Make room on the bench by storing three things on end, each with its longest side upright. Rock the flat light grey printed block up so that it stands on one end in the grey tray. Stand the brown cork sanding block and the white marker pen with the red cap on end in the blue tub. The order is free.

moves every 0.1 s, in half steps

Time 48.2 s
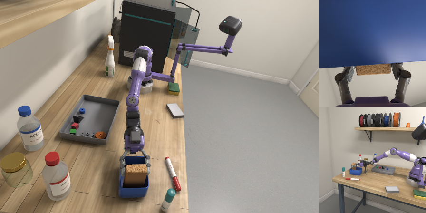C537 R508628333519525405598499519061

hold
hold
hold
hold
hold
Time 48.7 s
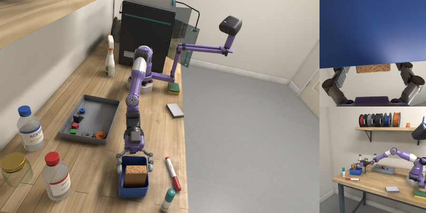C537 R508628333519525405598499519082

hold
hold
R499496504
R499492512
R496484522
R495476532502500501500
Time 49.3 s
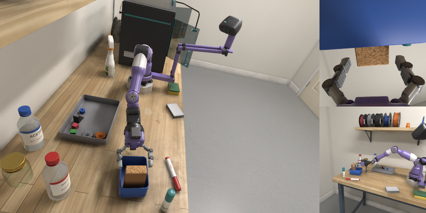C537 R508626337519526405598499519082

R499474541512498503500
R508478548523496506500
R529492545535494509500
R551506541542494512464
R564516538546494513500
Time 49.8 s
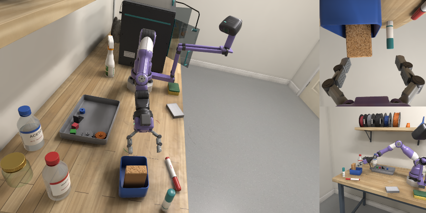C537 R515623349519553417597500523082

R569520535544494512500
R572522534542496512500
R570522533541496511500
R562520531539494509500
R555518527535494508500
